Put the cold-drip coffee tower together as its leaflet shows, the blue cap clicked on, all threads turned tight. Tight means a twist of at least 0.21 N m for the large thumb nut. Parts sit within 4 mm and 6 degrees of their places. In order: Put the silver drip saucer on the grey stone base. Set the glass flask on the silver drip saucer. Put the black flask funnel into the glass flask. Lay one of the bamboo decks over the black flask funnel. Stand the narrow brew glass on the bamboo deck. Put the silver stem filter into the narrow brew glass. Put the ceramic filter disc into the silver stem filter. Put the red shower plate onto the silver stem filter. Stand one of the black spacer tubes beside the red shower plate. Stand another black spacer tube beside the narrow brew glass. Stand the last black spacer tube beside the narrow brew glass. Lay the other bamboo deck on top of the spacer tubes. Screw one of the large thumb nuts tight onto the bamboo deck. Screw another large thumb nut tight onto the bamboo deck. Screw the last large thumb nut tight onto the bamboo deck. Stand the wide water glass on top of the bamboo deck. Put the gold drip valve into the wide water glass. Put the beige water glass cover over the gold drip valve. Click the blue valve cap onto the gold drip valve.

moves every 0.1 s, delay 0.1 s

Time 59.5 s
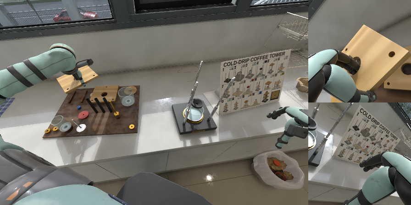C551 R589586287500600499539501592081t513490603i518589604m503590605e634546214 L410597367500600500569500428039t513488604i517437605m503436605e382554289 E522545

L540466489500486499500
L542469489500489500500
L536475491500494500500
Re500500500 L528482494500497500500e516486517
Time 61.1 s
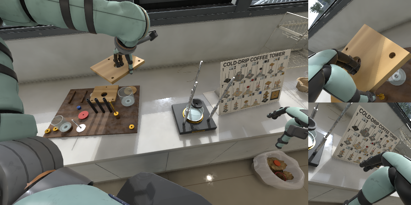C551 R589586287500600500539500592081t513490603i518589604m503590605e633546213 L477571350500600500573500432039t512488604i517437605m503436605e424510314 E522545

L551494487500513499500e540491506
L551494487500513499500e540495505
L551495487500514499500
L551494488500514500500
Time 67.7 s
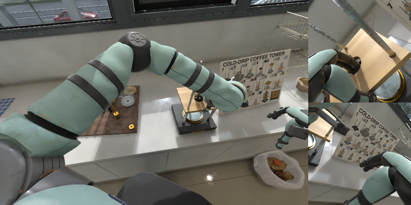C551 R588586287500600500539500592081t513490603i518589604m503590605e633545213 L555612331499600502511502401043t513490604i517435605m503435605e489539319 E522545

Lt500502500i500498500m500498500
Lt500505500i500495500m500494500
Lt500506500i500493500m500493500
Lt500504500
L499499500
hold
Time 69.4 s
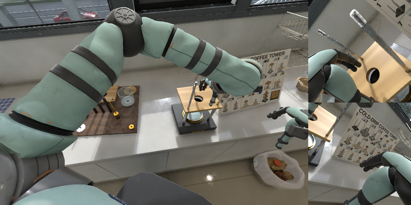C551 R588586287500600500539500592081t513490603i518589604m503590605e633545213 L555592331499600502511502401071t512503604i518419605m504419605e486526317 E522545

L483450501499507500500
L469460503500511500500e459485510
L457473505500515500500
L451485506500517501500
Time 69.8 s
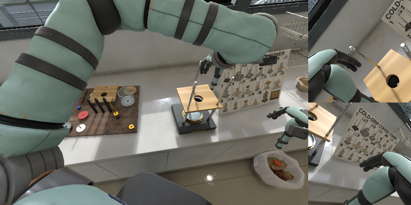C550 R588586287499600500539500592081t513490603i518589604m503590605e633546214 L547571332500600502501502400072t512503604i518419605m504419605e473515319 E522545

L449494505500518501500
L450497505499519501500
L450497505499519501500
L450497506500518500500
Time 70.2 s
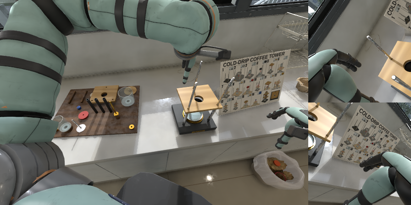C550 R589586287499600500539500592081t513490603i518589604m503590605e633546213 L527567335500600502474502404072t512503604i518419605m504419605e446518324 E522545

L450498506500518500500
L449498505499518501500
L450497505499519501500
L451497505499519500500
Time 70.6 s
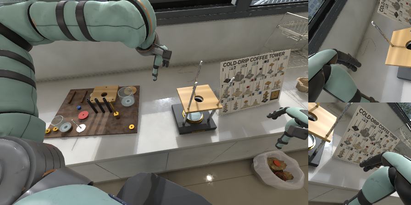C550 R589586287499600500539500592081t513490603i518589604m503590605e633546213 L505566338501600502448502415072t512503604i518419605m504419605e417525319 E522545

L450497505499518500500
L450497506499518500500
L451497506500519500500
L450498505500518501500
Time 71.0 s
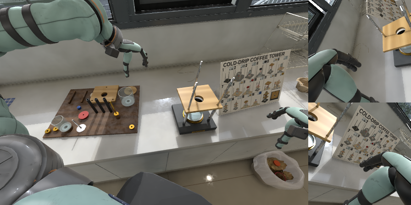C550 R589586287500600500539500592081t513490603i518589604m503590605e634546213 L483565341501600501426502433072t512503604i518419605m504419605e395528302 E522545

L450498505499517501500
L448500505499515500500
L447503503499512500500
L446508501499507501500
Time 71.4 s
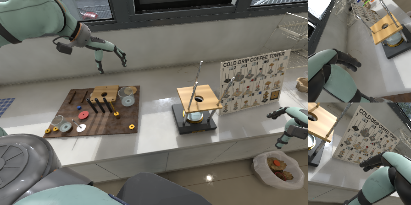C550 R589586288500600500539500592081t513490603i518589604m503590605e634546213 L461565344501600501411502454072t512503604i518419605m504419605e385526286 E522545

L447511499
L449515497500496501500e493498472
L450519495500490501500
L455521493499486501500
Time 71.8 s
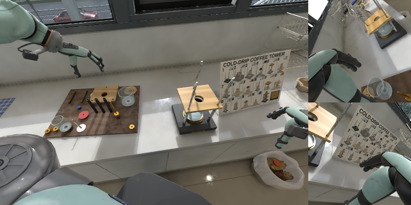C550 R589586288500600500539500592081t513490603i518589604m503590605e634546213 L438570345501600501409502458072t512503604i518419605m504419605e382524272 E522545

L460522491499483501500
L466522491500482501500
L470521491500481501500
L474519492500481501500
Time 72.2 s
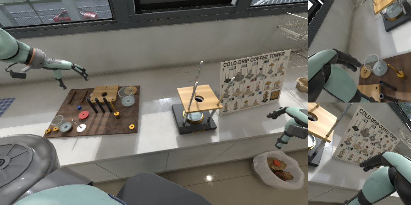C550 R589586288500600500539500592081t513490603i518589604m503590605e634546214 L420580342501600501422501437072t512503604i518419605m504419605e381522261 E522545

L477518492500482500500
L477518492500482500500
L477519491500481501500
L477519491500481501500
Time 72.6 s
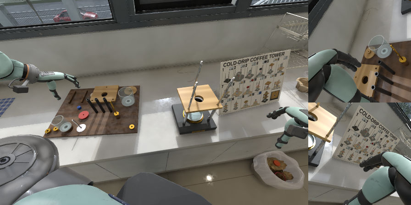C550 R589586288500600500539500592081t513490603i518589604m503590605e634546214 L409589339501600500443501418072t512503604i518419605m504419605e382519254 E522545

L478518492500482500500
L477518492500482500500
L477519491500482501500
L477519491500482501500
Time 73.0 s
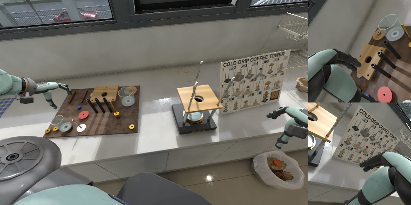C550 R589586288500600500539500592081t513490603i518589604m503590605e634546214 L398598336501600500469500405072t512503604i518419605m504419605e384515254 E522545

L477519492500481500500
L477519492500481500500
L477518492500482501500
L477518492500482501500
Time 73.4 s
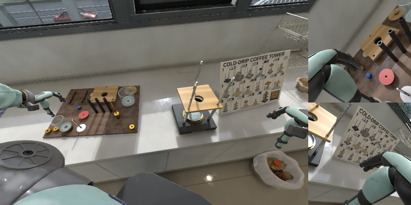C550 R589586288500600500539500592081t513490603i518589604m503590605e634546214 L388608333501600500497500400072t512503604i518419605m504419605e388509262 E522545

L477518491500482500500
L479515492500484501500
L484511493500488501500
L492505496500494500500
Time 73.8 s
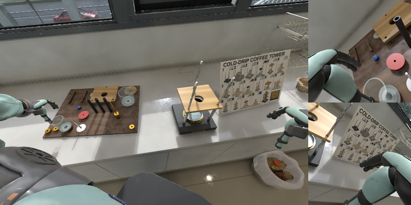C550 R589586288500600500539500592081t513490603i518589604m503590605e634546213 L378616330500600500523500403072t512503604i518419605m504419605e392508275 E522545

L498500498500498500500
hold
hold
hold
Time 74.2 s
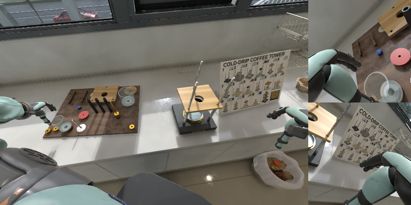C550 R589586288500600500539500592081t513490603i518589604m503590605e634546214 L376618330501600500529500404072t512503604i518419605m504419605e392509276 E522545

hold
L501499499
L502499499
hold
hold
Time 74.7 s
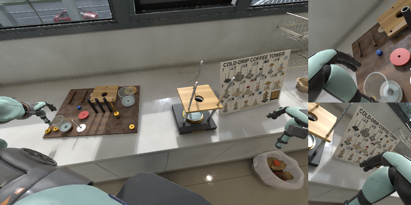C550 R589586288500600500539500592081t513490603i518589604m503590605e634546214 L377618330500600500529500404072t512503604i518419605m504419605e393509277 E522545

L500504500
L500510500
L500513500
L500514499
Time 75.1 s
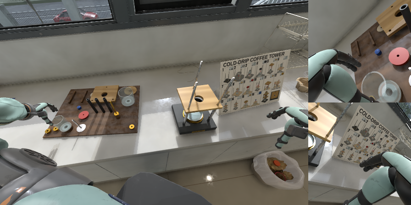C550 R589586288500600500539500592081t513490603i518589604m503590605e634546214 L377620330500600500529500404072t512503604i518419605m504419605e392511278 E522545

L500513499
L500511499
L500509498
L500507498
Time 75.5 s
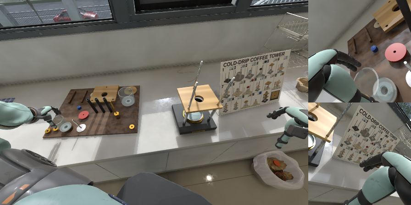C550 R589586288500600500539500592081t513490603i518589604m503590605e634546213 L377627330500600500529500404072t512503604i518419605m504419605e389516281 E522545

L501503499
hold
L500499499
hold
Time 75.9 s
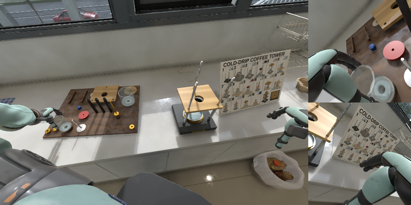C550 R589586288500600500539500592081t513490603i518589604m503590605e634546214 L377629330500600500529500404072t512503604i518419605m504419605e388517281 E522545

Lt500497500i500503500m500503500
Lt500495500i500505500m500505500
Lt500495500m500505500
Lt500495500i500505500m500505500
Lt500495500i500505500m500505500
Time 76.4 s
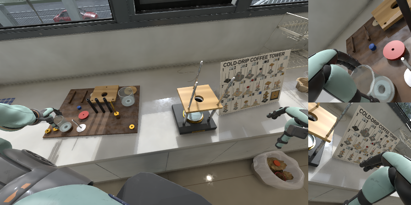C550 R589586288500600500539500592081t513490603i518589604m503590605e634546214 L377629330500600500529500404062t513498604i518423605m504423605e388518281 E522545

Lt500495500i500505500m500505500
Lt500495500i500505500m500505500
Lt501500500i500505500m500505500
Lt500495500i500503500m500501500
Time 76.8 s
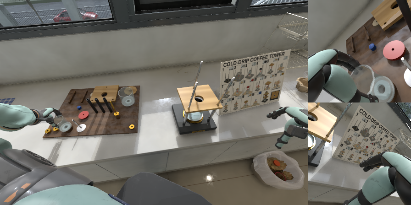C550 R589586288500600500539500592081t513490603i518589604m503590605e634546214 L377629330500600500529500404054t513495604i518428605m504428605e388518282 E522545

Lt501485500i500508500m500504500
Lt501474497i500514499m500506499
Lt502472496i500516498m500508499
Lt502472495i499518497m500510498
hold
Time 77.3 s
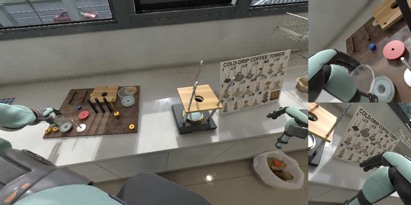C550 R589586288500600500539500592081t513490603i518589604m503590605e634546214 L377629330500600500529500404051t513493605i518429605m504429605e388518282 E522545

hold
L500489499
L500480499
L501474498
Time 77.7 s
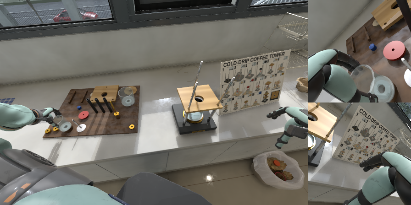C550 R589586288500600500539500592081t513490603i518589604m503590605e634546213 L377628330500600500529500404051t513493605i517429605m503429605e389516281 E522545

L501469498e510479487
L504461500500502500500e512475480
L508454502500504500500e514473473
L516453505500509500500
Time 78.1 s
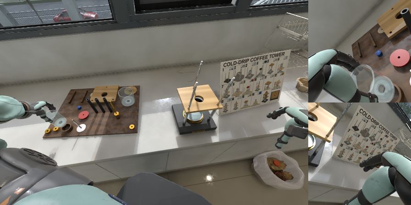C550 R589586288500600500539500592081t513490603i518589604m503590605e634546213 L377615330500600500528500404051t513493605i517429605m503429605e394506275 E522545

L525457508500514500500
L530467510500517500500
L532477511500518499500
L533483512500519499500
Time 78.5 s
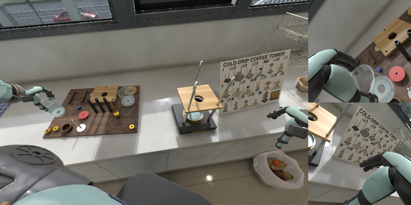C550 R589586288500600500539500592081t513490603i518589604m503590605e634546214 L387597333499600500510500400051t513493605i517429605m503429605e397499262 E522545

L533485513500519499500
L534486512500519499500
L534486512500519500500
L534486511500518500500
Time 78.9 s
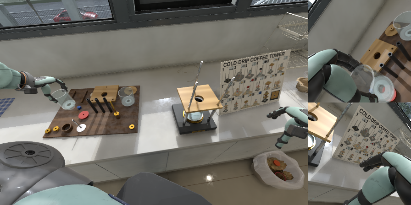C550 R589586288500600500539500592081t513490603i518589604m503590605e634546214 L400592338500600499485499401051t513493605i517429605m503429605e392504257 E522545

L535487511500518499500t501473495i500518498e492511509
L537487511501519499500e492511513
L539487510501519499500
L542487510500518499500
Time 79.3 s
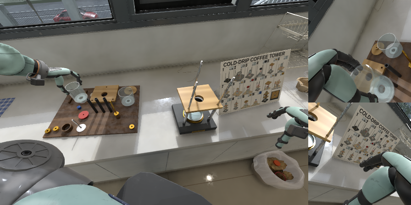C550 R589586288500600500539500592081t513490603i518589604m503590605e634546214 L417586344500600500454499411051t513492605i518429605m503429605e388508261 E522545

L545488509500518499500
L549490508500517499500
L552491506500516499500
L553493504501514500500
